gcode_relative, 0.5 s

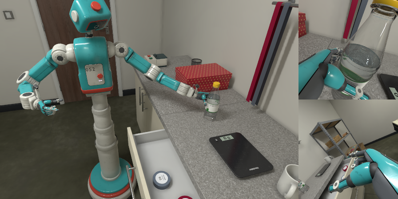R 331 -151 341, 8 100 0, 100 -8 1, 46, tips 10 -8 81, 10 68 82, 4 28 49, -6 27 43, -14 26 39. L 344 565 241, 87 33 -36, 38 -93 5, 63, tips 10 20 74, 14 -76 78, 3 -79 77, -9 -75 78, -19 -73 64. Camera 1056 36 773, -82 22 -53, 26 97 0

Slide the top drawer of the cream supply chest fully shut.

T1 G91 G1 X-0.5 Y0.3 Z0.2 A0.0 B0.0 C0.0 S46.7
T2 G91 G1 X-52.1 Y-21.4 Z16.1
T2 M100 (thumb) -0.1 5.7 -4.3
T2 M100 (index) 0.5 -9.3 -7.3
T2 M100 (middle) 0.0 -7.3 -5.4
T2 M100 (ring) 0.0 -10.2 -7.3
T2 M100 (little) -0.3 -7.6 -7.6
